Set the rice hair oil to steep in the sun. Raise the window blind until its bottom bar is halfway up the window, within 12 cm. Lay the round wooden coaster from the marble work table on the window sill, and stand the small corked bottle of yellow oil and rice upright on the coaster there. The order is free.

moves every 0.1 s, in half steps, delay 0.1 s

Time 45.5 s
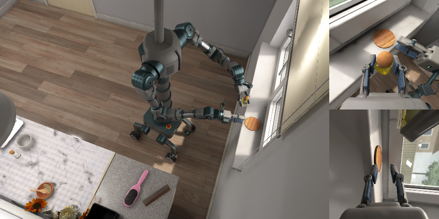C561 R619835418598513485513401498034e488848435 L628825442532567433410500457042e589825545

R405486462 L539512410
R412486462 L536518414
R427488468 L533520426
R450490478 L525522445
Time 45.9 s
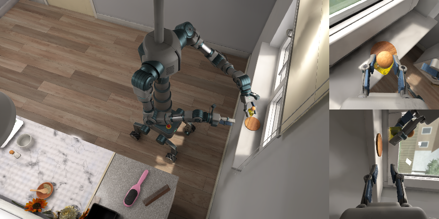C561 R600833411598513485513401498034e471850429 L636829424531567433410499457042e591822529

R470492487 L518518462
R486496495 L510512478
R496496499e499498490 L504506491
Re504498491
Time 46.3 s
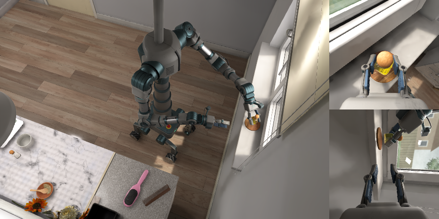C561 R593832408598513485512401498034e464850426 L641834414532567433410500457042e591819520

R499496502500500500500 L499498502
L499496502
hold
hold
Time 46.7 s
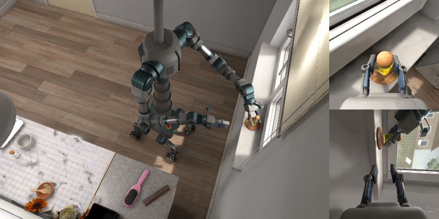C561 R593832408598513485513401498034e464850425 L641835414532567433410500457042e591819520

hold
L498494503
R499496502
L498496503
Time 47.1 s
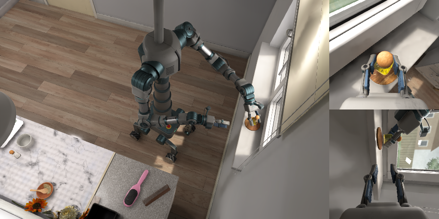C561 R593832408598513485513401498034e464850425 L641835414532567433410500457042e591819520

hold
hold
hold
L498500503
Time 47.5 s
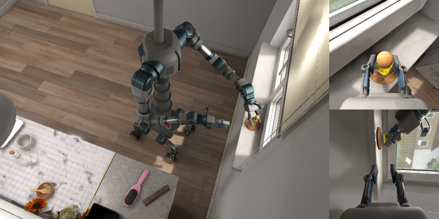C561 R593832408598513485513401498034e464850425 L641835414532567433410500457042e591819520

L498504503
L501508503
L501508503
L498508503
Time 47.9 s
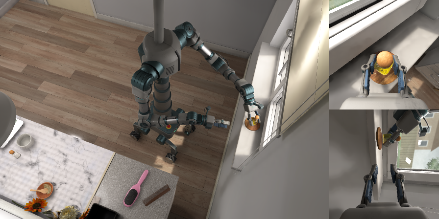C561 R593832408598513485513401498034e464850425 L641836414532567433410500457042e590820520

L498508503
L499506502
L499506502
L499496502
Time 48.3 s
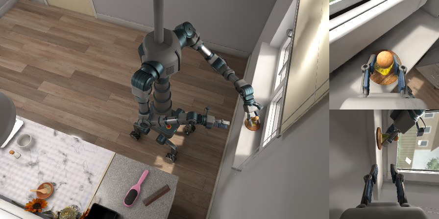C561 R593832408598513485513401498034e464850425 L641838414532567433410500457042e590821521

hold
hold
hold
hold
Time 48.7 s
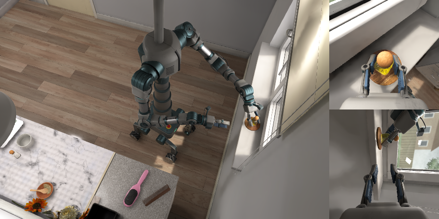C561 R593832408598513485513401498034e464850425 L641838414532567433410500457042e590820521

hold
R499496502500500500540 L499496502500500500538
R499496502500500500540
R499496502500500500540
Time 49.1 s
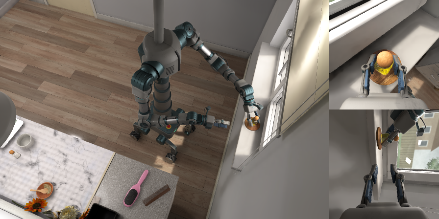C561 R593832408598513485513401498034e464850425 L641838414532567433410500457043e590820521

R499498502500500500539
hold
hold
hold
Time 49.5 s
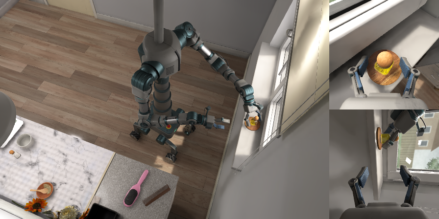C561 R593832408598513485513401498080e464850425 L641838414532567433410500457081e590820521

L497494505
L494490508
L490482518
L486472524
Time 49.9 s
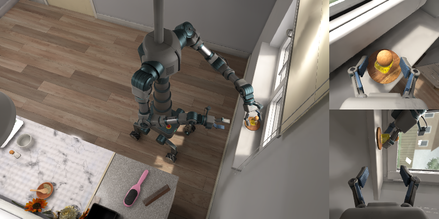C561 R593832408598513485513401498080e464850425 L641837415532567433410500457081e590821521

L480460537
L476450549
L473442559
L470438562
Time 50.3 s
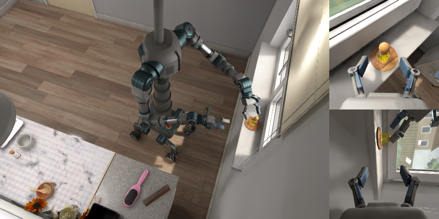C561 R593832408598513485513401498080e464850425 L637828424532567433410500457081e591821528

L471442558
L475452548
L484464535
L488476521
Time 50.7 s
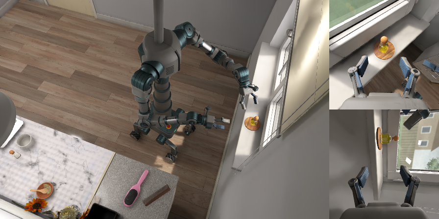C561 R593832408598513485513401498080e464850425 L631817435533566433410500457081e593820537

L493488510
L495494504
hold
R497496501
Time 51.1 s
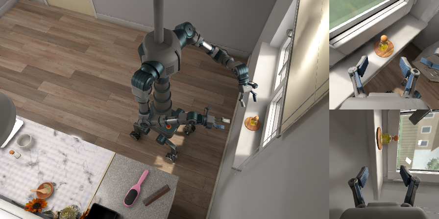C561 R593832408598513485513401498080e464850425 L630815437532567433410500457081e594820539

hold
hold
hold
L498498499
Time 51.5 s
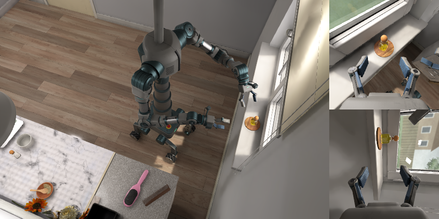C561 R593832408598513485513401498080e464850425 L630815437532567433410500457081e594820539

hold
hold
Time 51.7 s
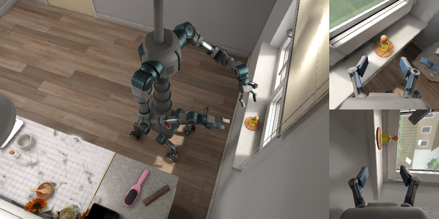C561 R593832408598513485513401498080e464850425 L630816437532567433410500457081e594820539

L497496501
hold
hold
hold
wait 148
done
